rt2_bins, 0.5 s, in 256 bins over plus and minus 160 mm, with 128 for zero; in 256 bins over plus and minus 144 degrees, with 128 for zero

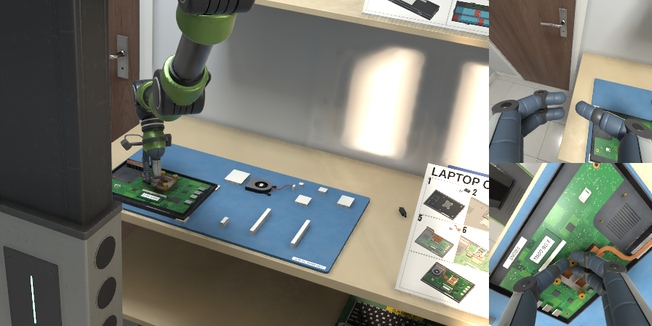R 440 108 898, 5 3 -100, 71 70 6, 1, tips 0 -10 146, 12 9 146, -12 8 146. L 461 371 1152, 71 15 -68, 18 -98 -2, 12, tips 0 15 129, 12 -14 130, -12 -14 131. Base. Camera -997 -737 1854, 82 33 -47, 41 -91 7

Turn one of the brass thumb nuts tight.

0 129 130 128 128 128 74 255 128 128 128 128 128 128 128 128 128 128 128 128 128 128 128 230 128 128 128 128 128 128 128 128 128 128 128 128
